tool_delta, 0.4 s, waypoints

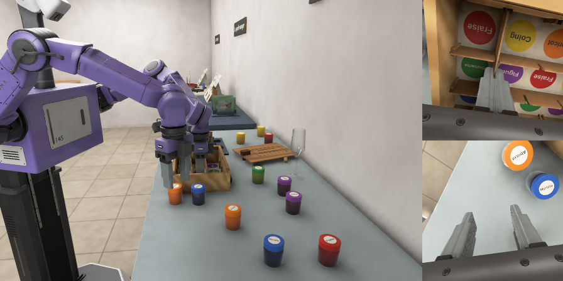R -97 325 680, 0 100 0, 63 0 77, 51. L -43 402 889, 0 100 0, -10 0 100, 2. Base. Camera 434, 0 30 95, 100 1 0

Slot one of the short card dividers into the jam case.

R500500500 L500500501499500500512
